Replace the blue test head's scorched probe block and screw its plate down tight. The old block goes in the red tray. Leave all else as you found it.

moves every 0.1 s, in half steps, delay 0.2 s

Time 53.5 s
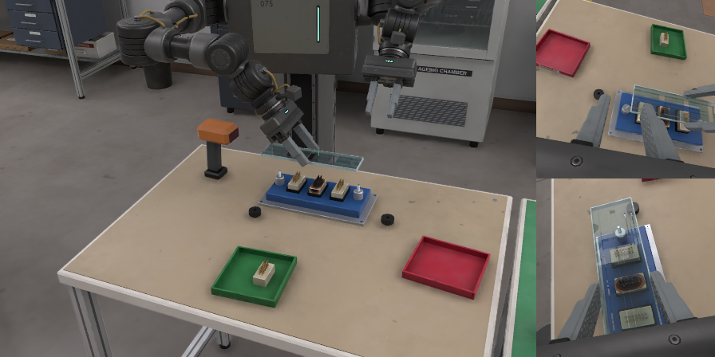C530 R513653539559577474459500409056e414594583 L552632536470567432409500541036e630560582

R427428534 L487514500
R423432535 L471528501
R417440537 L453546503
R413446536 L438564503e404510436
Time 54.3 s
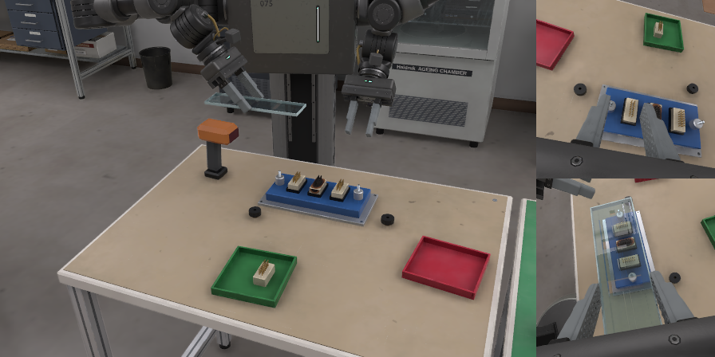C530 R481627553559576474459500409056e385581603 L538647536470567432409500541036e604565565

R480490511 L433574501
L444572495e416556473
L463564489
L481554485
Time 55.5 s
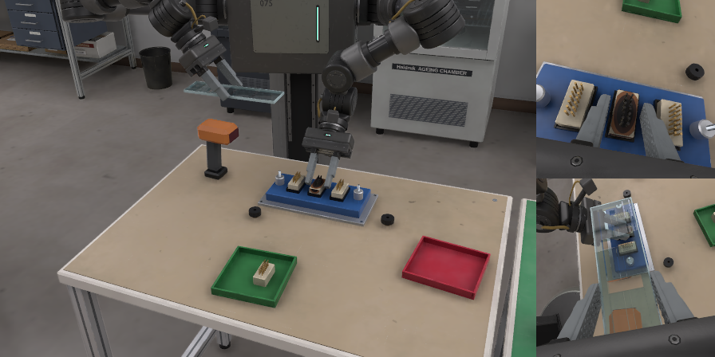C530 R473624556559577474460500409056e381580608 L519674534470567432409500541036e583586554

hold
hold
hold
hold
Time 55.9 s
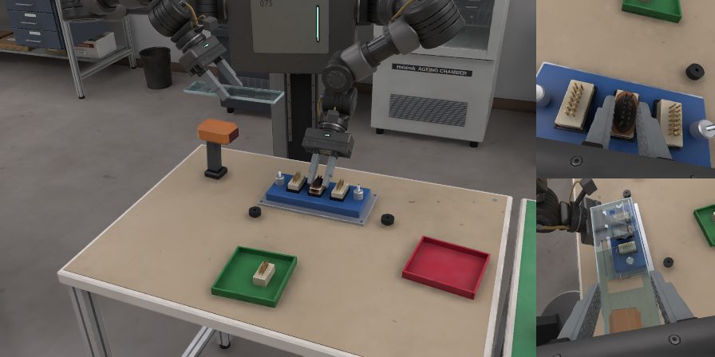C530 R473624556559577474460500409056e381580608 L519674534470567432409500541024e582586554

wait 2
L500490500
L500478500
L500468500
L502460499
L511444488500498500500
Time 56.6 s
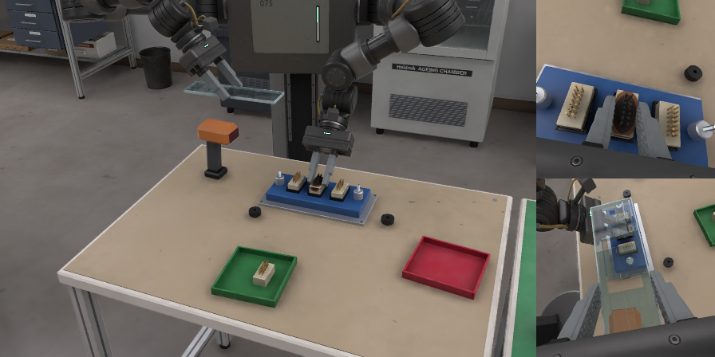C530 R473624556559577474460500409056e381580608 L519671534470567433409500541024e582582555

L525436473500494500500
L547456449500490500500e571472517
L565486429500488500500e589504515
L578502416500486500500e595522515
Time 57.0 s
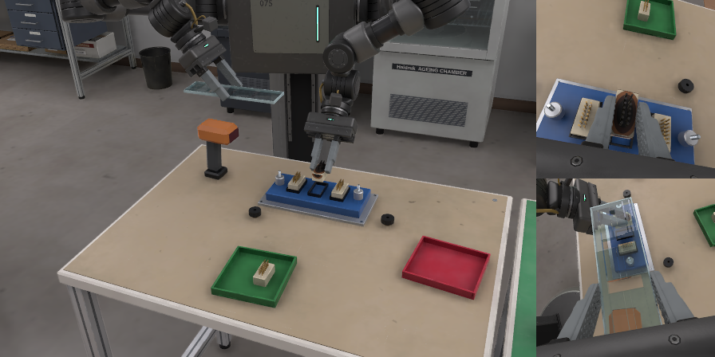C530 R473624556559577474460500409056e381580608 L522660530472567432408500538024e590574558

L577506414500486500500e585526517
L575504415498486501500e571522517
L574502417498486501500
L575502419500486500500
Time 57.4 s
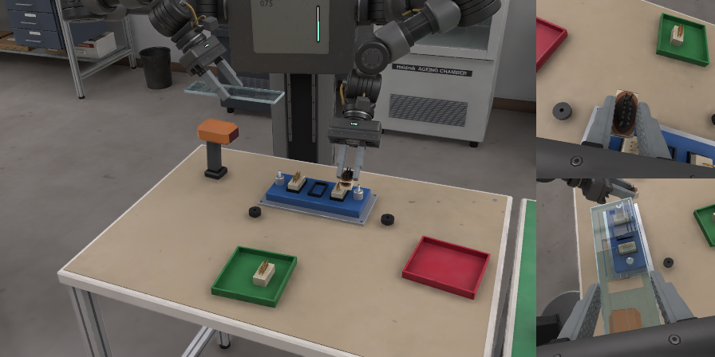C530 R473624556559577474460500409056e381580608 L537661513479568430404500529024e607579561

L576504417500486500500e544528513
L578504416500486500500e542536512
L577504419498486501500
L575510419498486501500
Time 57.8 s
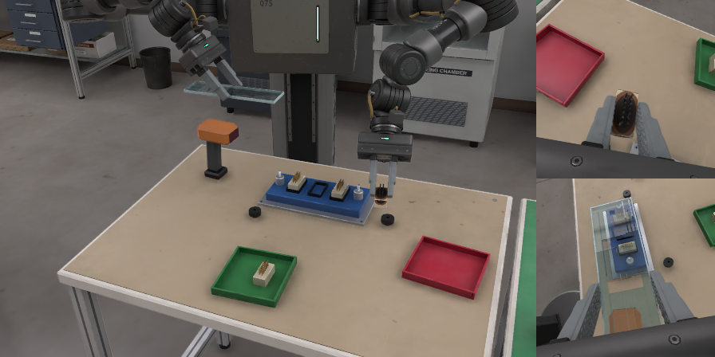C530 R473624556559577474460500409056e381580608 L553661495486568428402500519024e617584564

L573516420500486500500
L568526423500486500500
L560536432500486500500
L545536450497488499500
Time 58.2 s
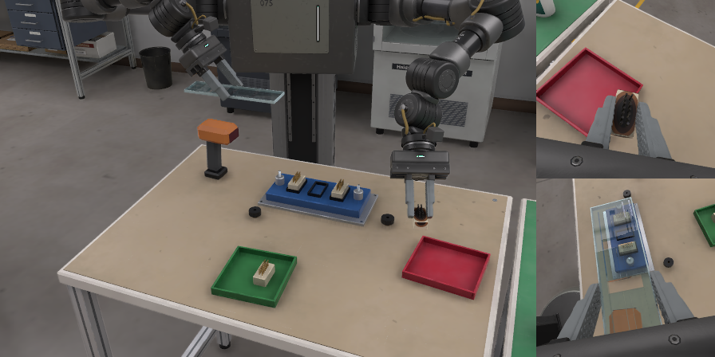C530 R473624556559577474460500409056e381580608 L569664478493568427400499509024e619590564

L528528470497492499500
L513516487
hold
hold
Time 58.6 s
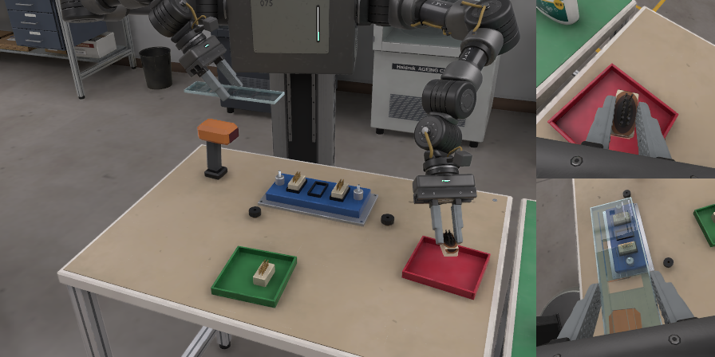C530 R473624556559577474460500409056e381580608 L578671469499567426400500502024e616595562

hold
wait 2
L500514500
L500530500e490510495
L500538500e489518493
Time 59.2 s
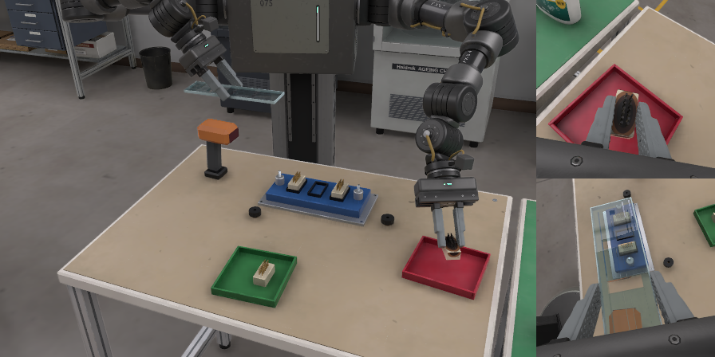C530 R473624556559577474460500409056e381580608 L578671468499567426400500502024e616596562

Re497492505 L500534500
L501530502
L501518502
L501510502
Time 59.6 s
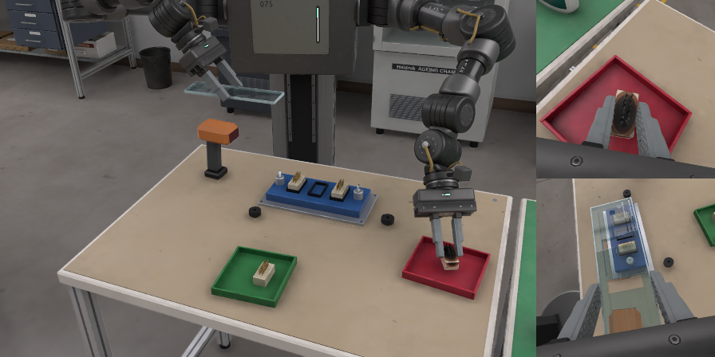C530 R473624556559577474460500409056e381579608 L577679468499567426400500502024e614599561

L500502500500500500512
hold
hold
hold
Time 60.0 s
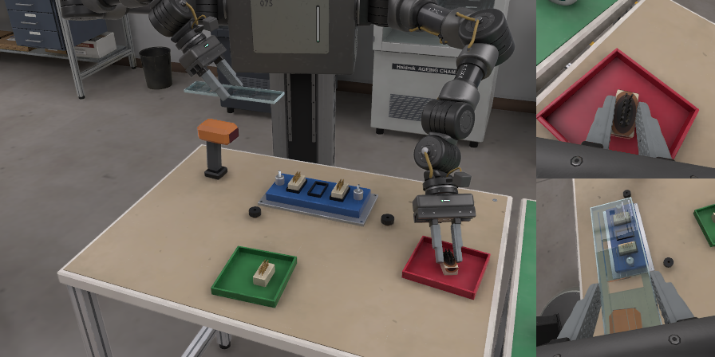C530 R473624556559577474460500409056e381579608 L577681468498567426400500502033e614600561

L500500500
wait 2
L500480500
L496460501500500500514
L481444500500502500500
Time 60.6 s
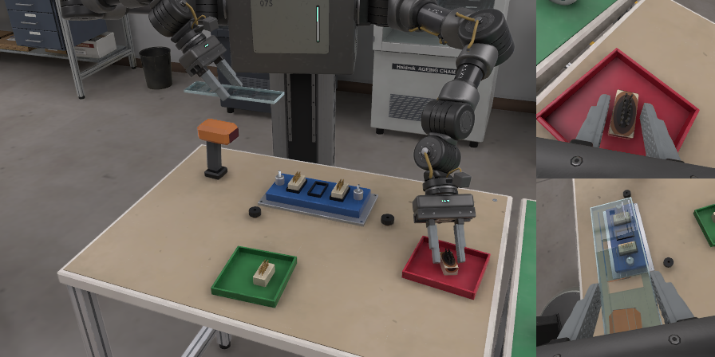C530 R473624556559577474460500409056e381579608 L577680468499567426400500502036e614600561

L458440499500506500500
L427460496500510500500
L402486496500512500500
L389502496500512500500
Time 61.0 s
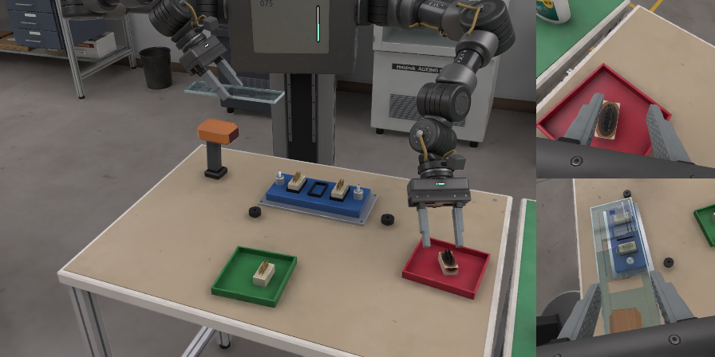C530 R473624556559577474460500409056e381579608 L569669468496567426400500506050e612594560

L387504496500512500500e428504479
L390504498498514501500e426502480
L390500498498514501500
L390502498500514500500
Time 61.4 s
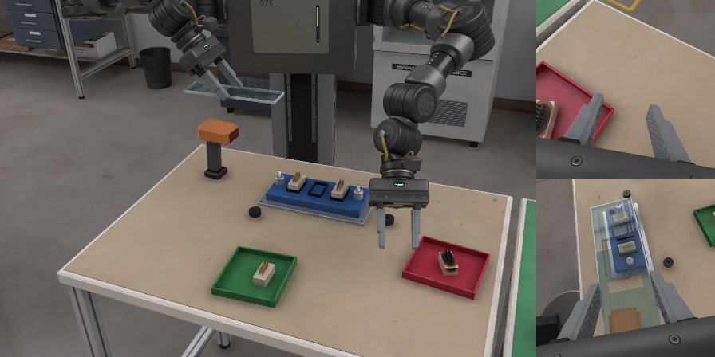C530 R473624556559577474460500409056e381579608 L546670467489567426401500515050e597595555

L389502496500514500500
L390502498498514501500
L390500498498514501500
L392500497498514501500
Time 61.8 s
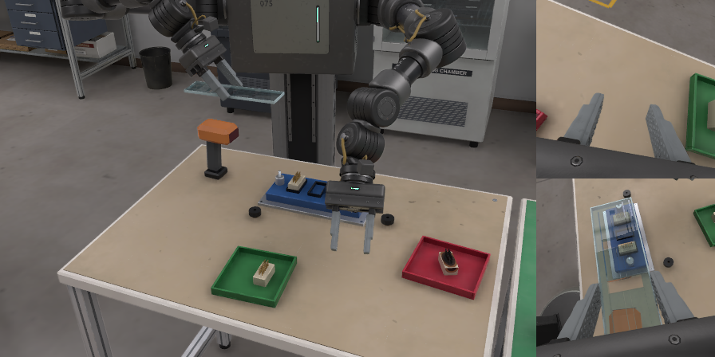C530 R473624556559577474460500409056e381579608 L523670467481566428403500525050e581598553

L392502497500514500500
L394502498498512501500
L403500498498512501500
L426502499498508501500
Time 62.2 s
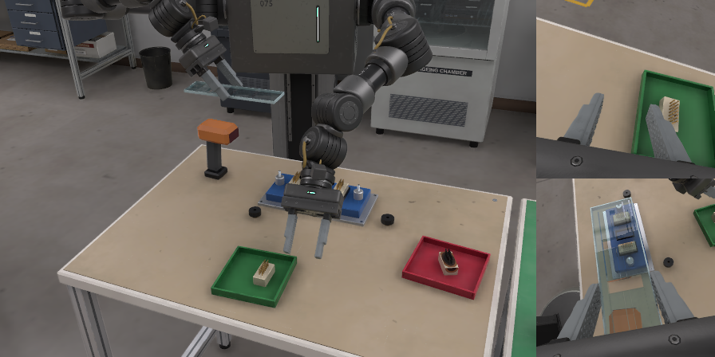C530 R473624556559577474460500409056e381579608 L498671466473566430406500535050e562602554

L449500500500506500500
L475500502
hold
hold
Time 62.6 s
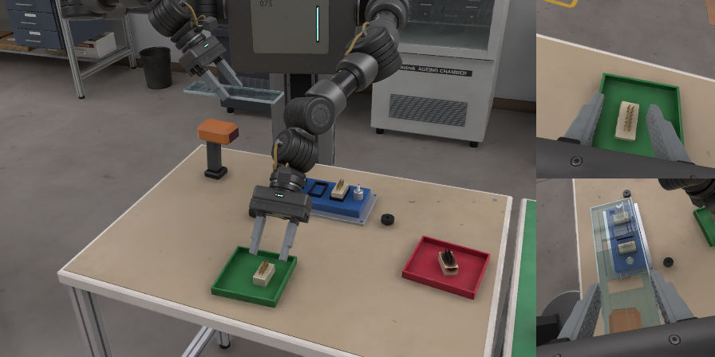C530 R473624556559577474460500409056e381579608 L489671466471566431408500539050e551605556

hold
hold
L496514499498500501485
L492528501
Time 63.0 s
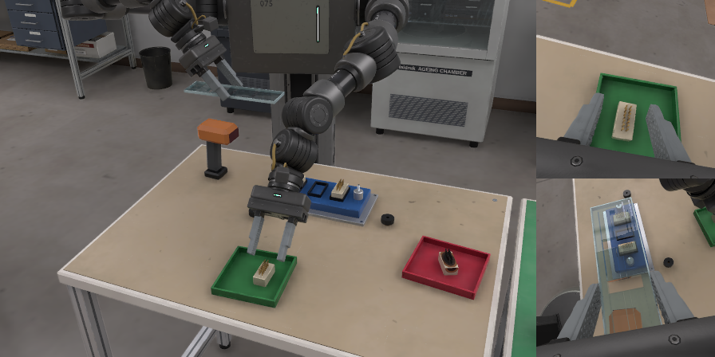C530 R473624556559577474460500409056e381579608 L489671466471566431408500539050e551605556

L492536502500502500500
L496534501
L499528503
L501520502
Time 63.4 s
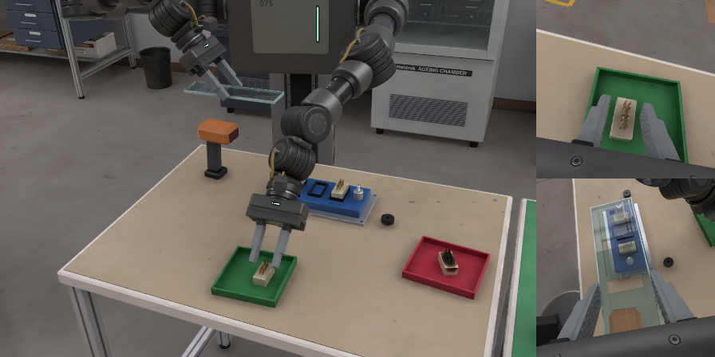C530 R473624556559577474460500409056e381579608 L487677466470566431408500540035e549610557

L500508500
L500502500
hold
L501500502500500500465
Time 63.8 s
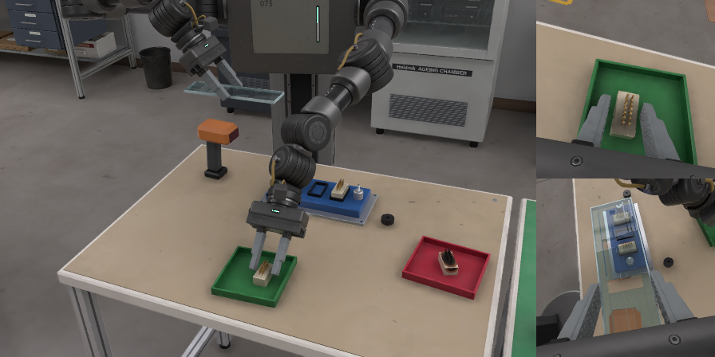C530 R473624556559577474460500409056e381579608 L487680466470566431408500540035e548612558

hold
hold
hold
hold
hold
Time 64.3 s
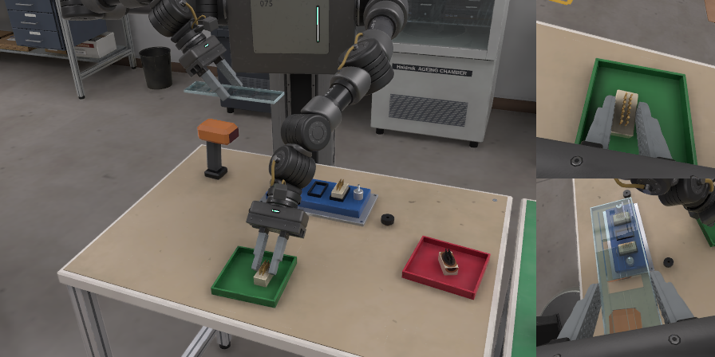C530 R473624556559577474460500409056e381579608 L487680466470566431408500540024e548612558

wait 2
L500484500
L500464500
L502440499
L502428506e514440491
L512422525
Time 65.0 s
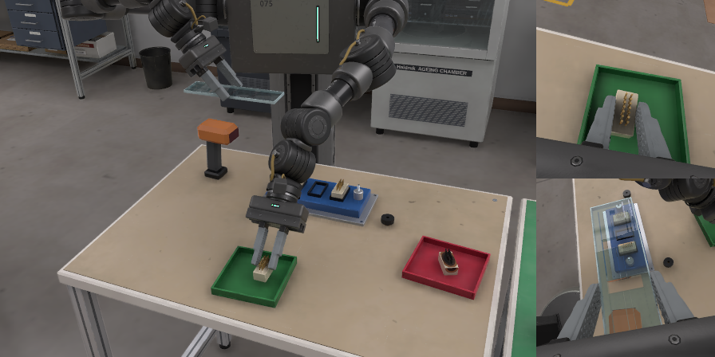C530 R473624556559577474460500409056e381579608 L487674466470566431408500540024e550607557

L525432553
L536456579
L543484593
L545498599
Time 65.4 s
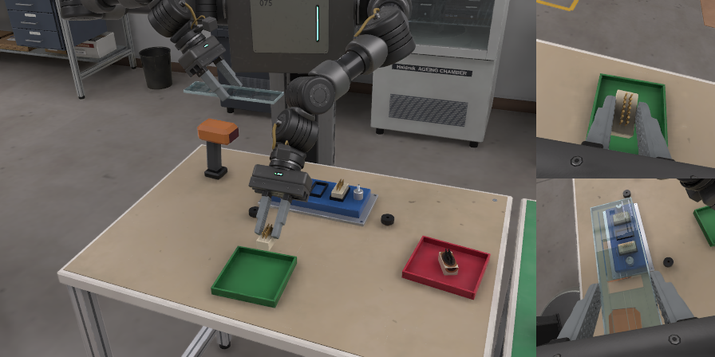C530 R473624556559577474460500409056e381579608 L492660476470565430408500539024e563592554

L545502601e570474501
L545500601e561470506
L547502600
L548502602
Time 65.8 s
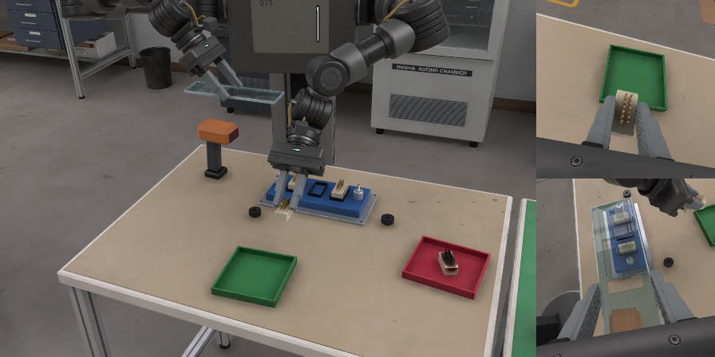C530 R473624556559577474460500409056e381579608 L501660496470565430408500540024e578586554

L548502602
L545502601502502499500e525480507
L545502599e508476506
L543508595e495480504
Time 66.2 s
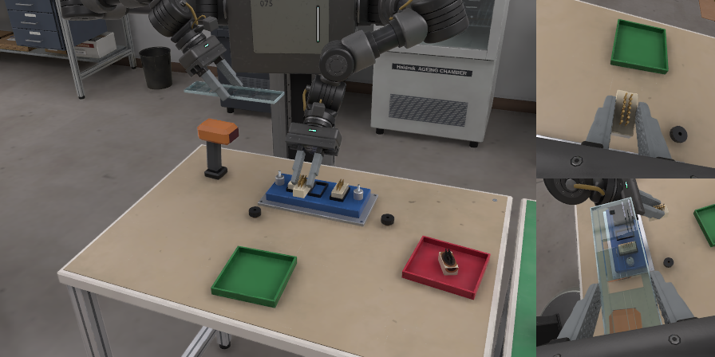C530 R473624556559577474460500409056e381579608 L511660517469565431409500540024e587583555

L538518584e481490500
L524538553
L509550522
L502548506
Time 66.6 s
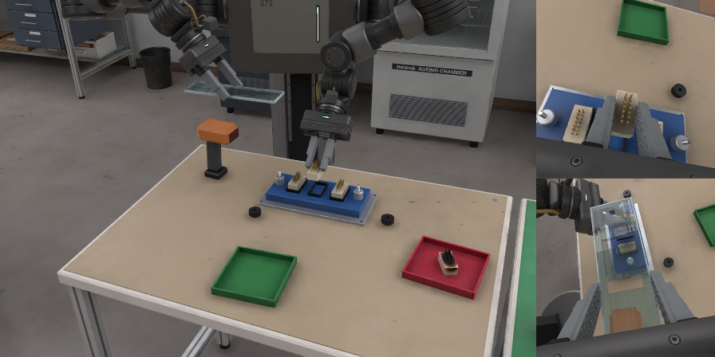C530 R473624557559577474460500409056e381579608 L518663534469565431409500541024e585581555

L503532501
L503516501
L501506502
hold
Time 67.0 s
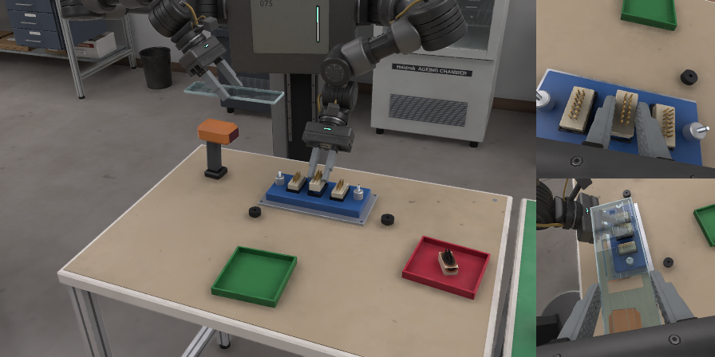C530 R473624556559577474460500409056e381579608 L519671534470566431409500541024e585588554

hold
hold
L498500501
L498504501
L498508501
